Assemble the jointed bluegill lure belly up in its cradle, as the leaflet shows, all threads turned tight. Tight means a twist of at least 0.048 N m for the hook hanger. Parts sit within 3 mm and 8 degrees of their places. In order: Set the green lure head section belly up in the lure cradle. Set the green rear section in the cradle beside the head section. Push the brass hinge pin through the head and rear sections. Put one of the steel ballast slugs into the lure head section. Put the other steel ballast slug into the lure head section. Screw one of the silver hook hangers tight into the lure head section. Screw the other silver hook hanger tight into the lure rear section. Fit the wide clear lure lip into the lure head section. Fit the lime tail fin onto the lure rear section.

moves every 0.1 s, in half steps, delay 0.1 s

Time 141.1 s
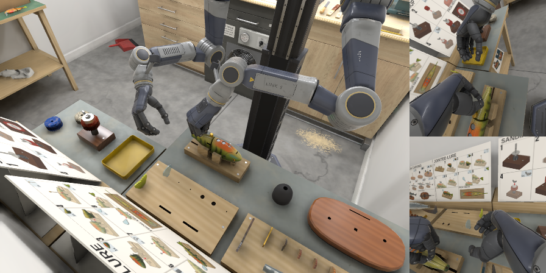C549 R470646391562567459445500416038t515520624i521573625m504573625r487574621l472576610e511631480 L504650389519598500598481505000t516459624i517447625m506457572r490460564l479461558e592596359

L500498506501604490500t500489496m500500497r500500497l501500497
L502498507501606496500i501508497m500500497r500500497
L505498506502606501500m500500497l500500498e467478498
L505498504503606503500m500500497r500500497l500500498
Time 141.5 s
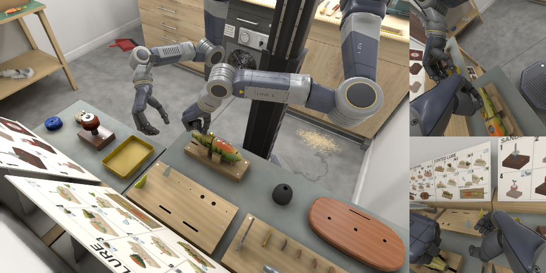C549 R470646391562567459445500416038t515520624i521573625m504573625r487574621l472576610e512631480 L504650389519597486578476442000t516458624i517448624m506456569r491460561l479461555e588591357

L505498504509606505500
L506498502513606506500m500500497r500499497l500499498
L506498500518608503500e437484520
L505498497521610500500m500500497l500499498
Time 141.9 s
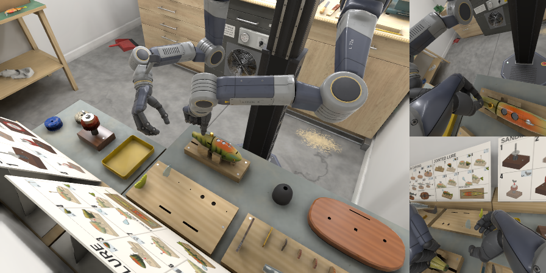C549 R470646391562567459445500416038t515520624i521573625m504573625r487574621l472576610e512631480 L504650389502599484513484402000t515458624i517448624m506456566r491460558l479460553e579589359

L503498499521594498500m500499498r499499499
L502498501513552498500
hold
Lt500492497i501507498m500499499r500499499l500499499
